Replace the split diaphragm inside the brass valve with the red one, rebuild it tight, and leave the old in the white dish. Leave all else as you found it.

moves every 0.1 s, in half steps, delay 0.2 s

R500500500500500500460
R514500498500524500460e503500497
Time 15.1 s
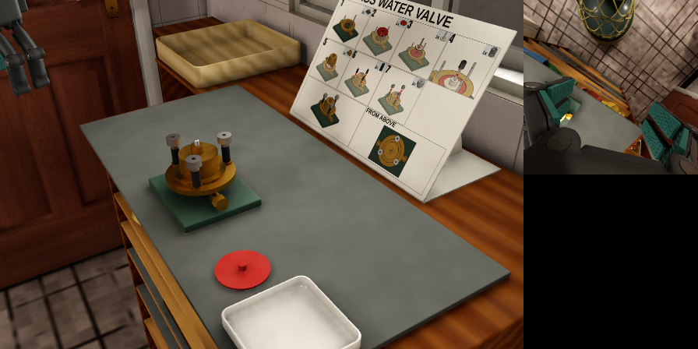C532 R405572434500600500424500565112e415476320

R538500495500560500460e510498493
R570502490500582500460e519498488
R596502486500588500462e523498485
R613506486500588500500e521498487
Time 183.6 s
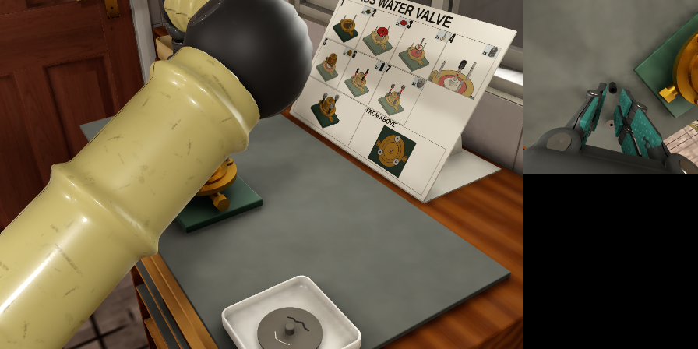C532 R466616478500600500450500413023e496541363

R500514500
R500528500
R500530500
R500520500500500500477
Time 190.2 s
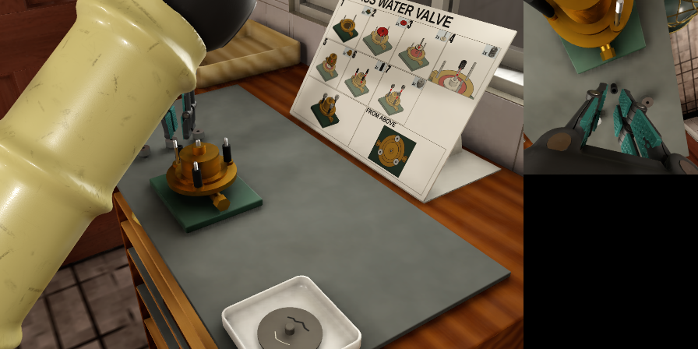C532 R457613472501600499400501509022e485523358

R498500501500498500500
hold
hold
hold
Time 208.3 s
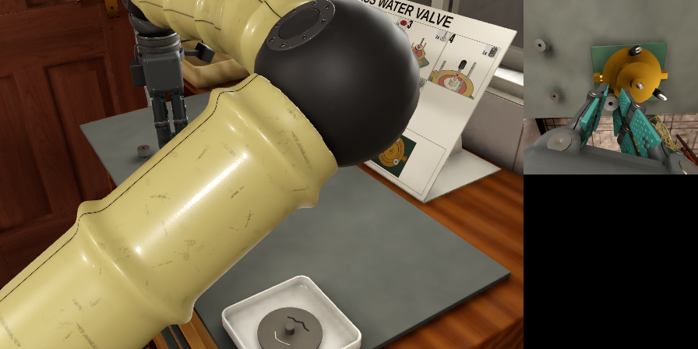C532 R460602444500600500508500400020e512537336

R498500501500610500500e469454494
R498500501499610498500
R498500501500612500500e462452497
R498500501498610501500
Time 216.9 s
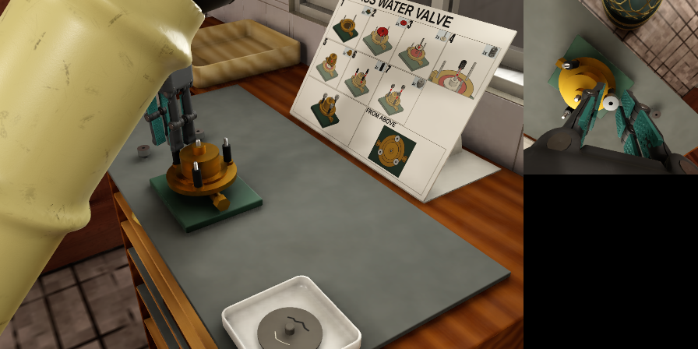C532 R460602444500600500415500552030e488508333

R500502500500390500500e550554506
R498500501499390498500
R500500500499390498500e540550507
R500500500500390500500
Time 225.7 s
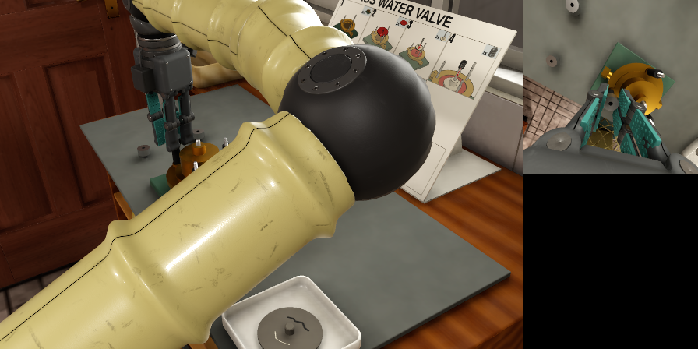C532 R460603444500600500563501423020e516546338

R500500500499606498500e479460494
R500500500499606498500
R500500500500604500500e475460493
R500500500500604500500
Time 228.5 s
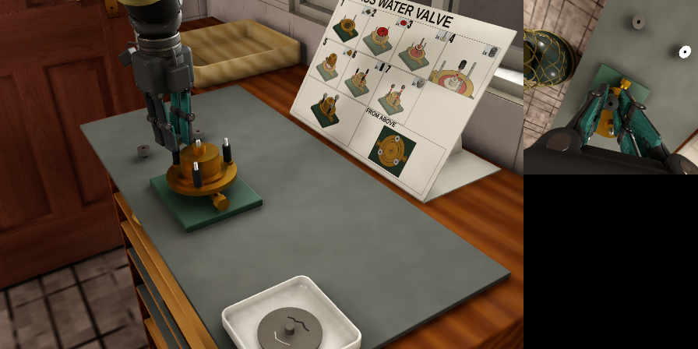C532 R460603444500600500580500559020e455490337

Re479496506
hold
hold
R496500501500498500515
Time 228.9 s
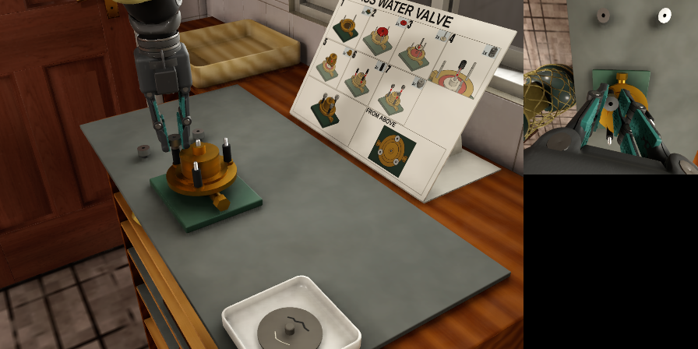C532 R460603444500600500597500525020e442487340

R496500501500488500510
R498500501500450500500e545510491
R500500500500412500500
R504500499500396500500e594526481
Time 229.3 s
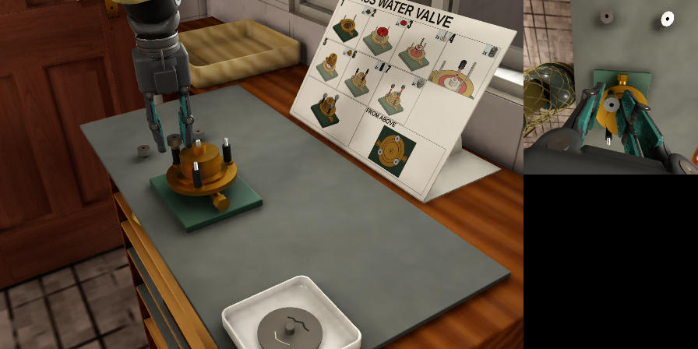C532 R459603444500600500594500533030e443487340

R500500500500392500500
R500500500500392500500e592536486
R500500500500400500481
R500500500500438500500
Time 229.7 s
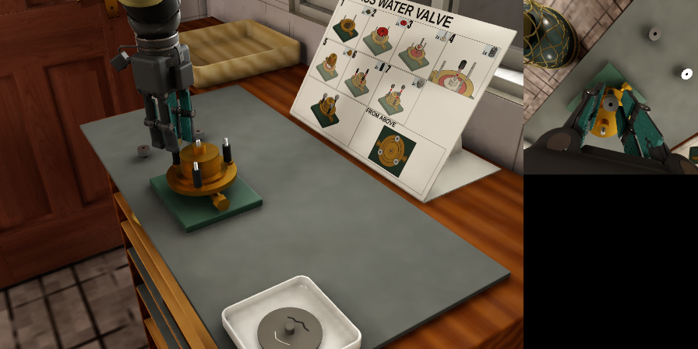C532 R460603444500600500544500590030e461492336

Re520512498
hold
hold
R498498501
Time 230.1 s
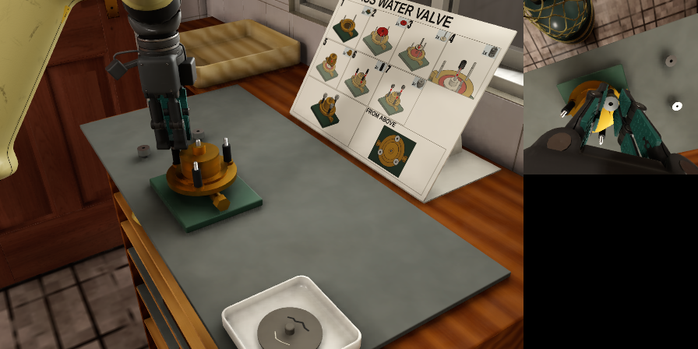C532 R460603444500600500508500600021e472497334

R498498501500498500500
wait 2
R498498501500534500500
R498498501500568500500
R498498501500582500500e436472508
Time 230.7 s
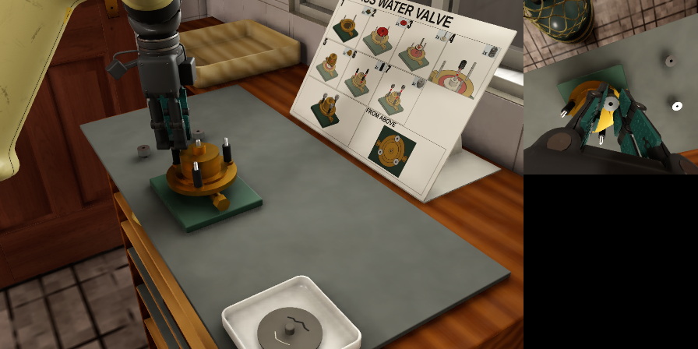C532 R460603444500600500511500599021e472498334

R498498501500578500500
R498498501500552500500
hold
hold
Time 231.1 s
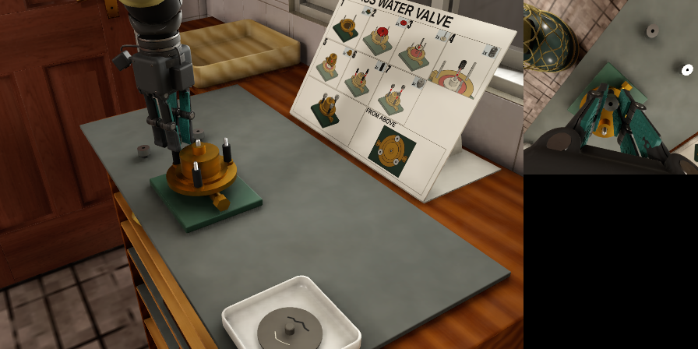C532 R460603444500600500561500579020e460492336

hold
R498498501502504499515
R498498501502504499509
hold
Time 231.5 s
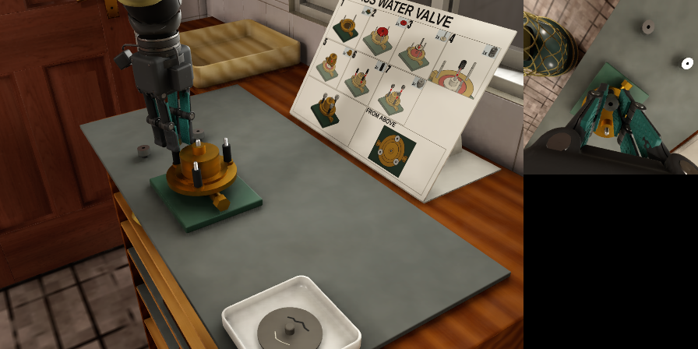C532 R460603444500600500563500577020e458491337

hold
hold
hold
R498482501e507498494
R499466504498492501500
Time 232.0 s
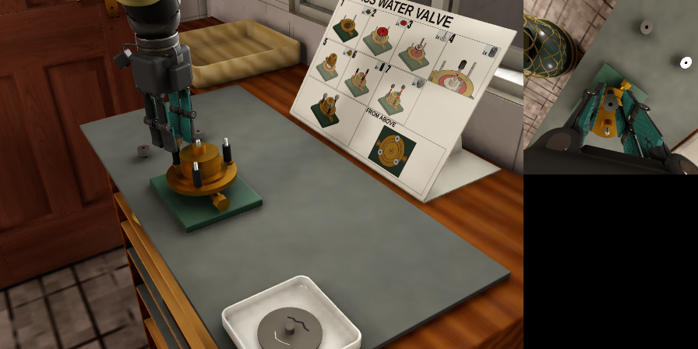C532 R460603444500600500565500576029e457491336

R503466524500458500500
R505480551500420500503e560542526
R507498573500402500500e571562550
R508512585500398500500e565574566
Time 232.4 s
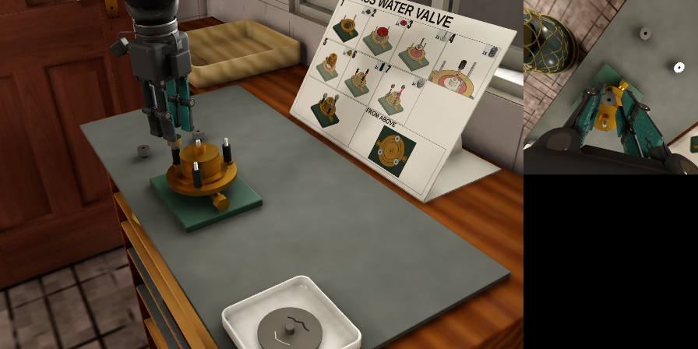C532 R460597446500600500554500584029e460492336

R507520588500398500500e557580573
R506528586500398500500e549582573
R508538583502398499500e540584574
R505544580502398499500e533586570
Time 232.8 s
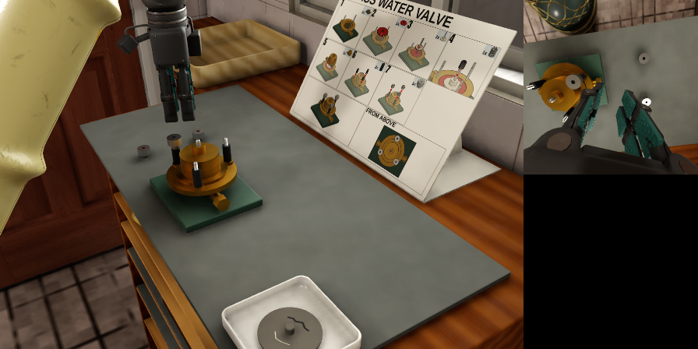C532 R461598463500600500482500598032e474507349

R504548570501398498500e527584565
R504550562502398499500e523580556
R503548547502398499500e523572543
R501544533502398499500e524564531
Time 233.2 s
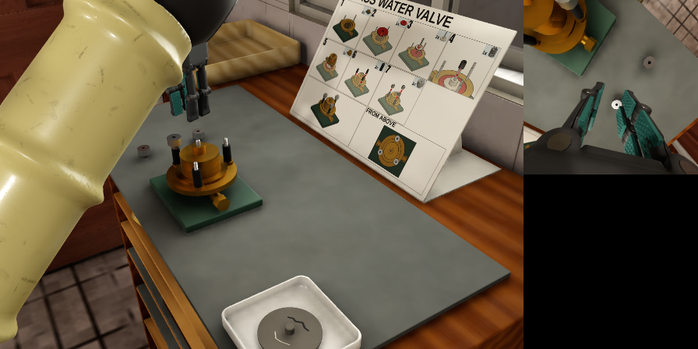C532 R463607480500600499419500558032e482525364

R499534519502398499500e524552518
R501524510502404499500e522542510
R501512504502440499500e514524504
Re506508500
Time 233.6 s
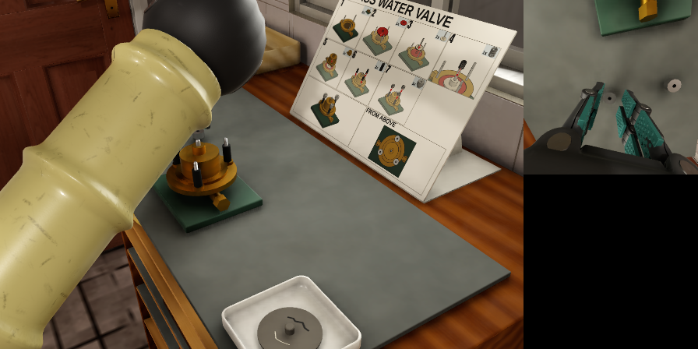C532 R463617488500600500401500485032e487539371

hold
R500498500500500500500
R500500500
hold
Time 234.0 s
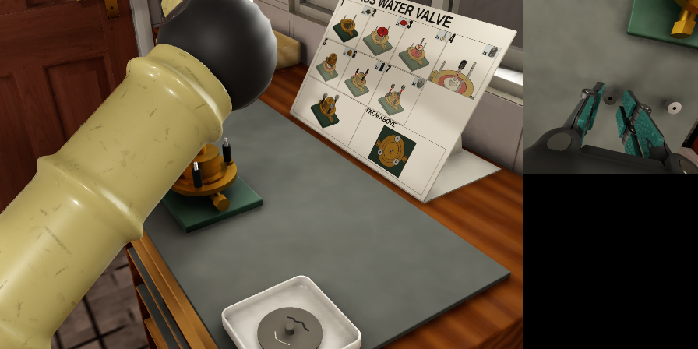C532 R463618488500600500408500460032e489543372

hold
hold
R501514502
R499528502
R499528502
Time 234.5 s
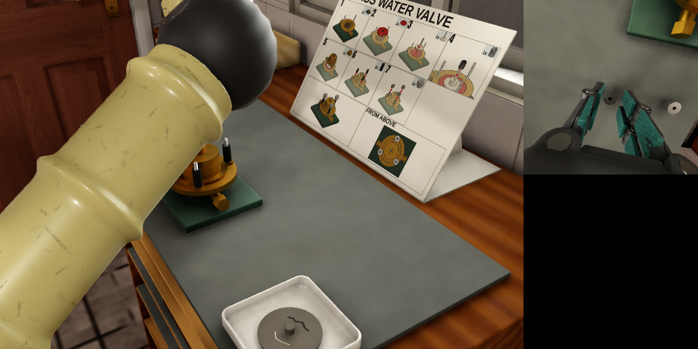C532 R463618488500600500408500460032e488543372

R500516500500500500468
R499506498
R500502500
R500502500
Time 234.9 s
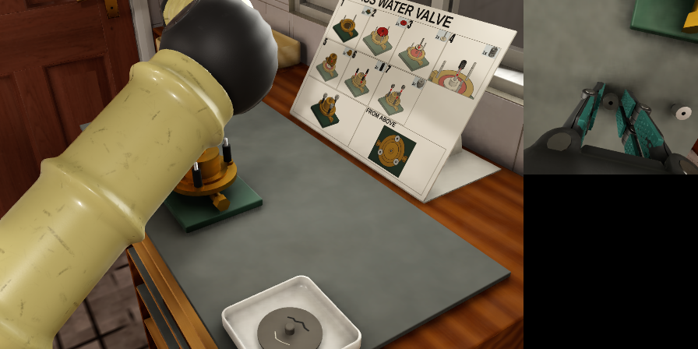C532 R463623489500600500408500460026e489544373

hold
hold
R503482495500458500500e512506492
R506462486499416498500e524508483
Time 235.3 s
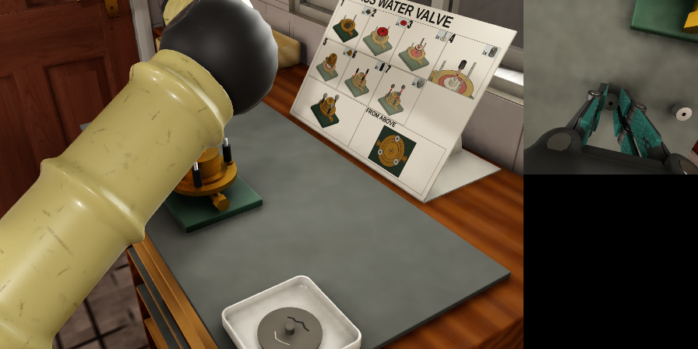C532 R463623489500600500408500460021e489544373

R513440467500400500500e535498465
R518430449500398500500e542490450
R526428434500398500500e550488435
R531436422500398500500e556492429
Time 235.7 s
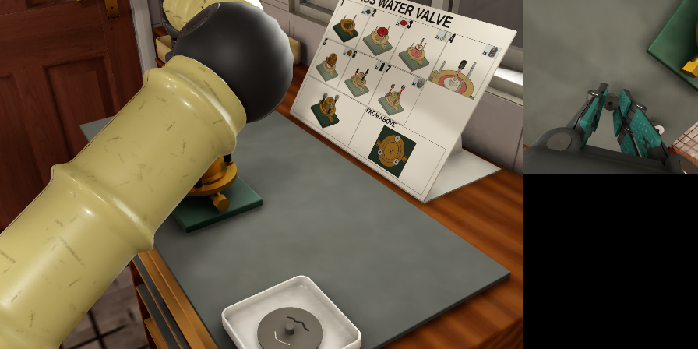C532 R465616485500600500439500421021e493545369

R536444416498398501500e559498424
R535450413498398501500e557504425
R533460415498398499500e553510426
R533470420498398499500e549516431
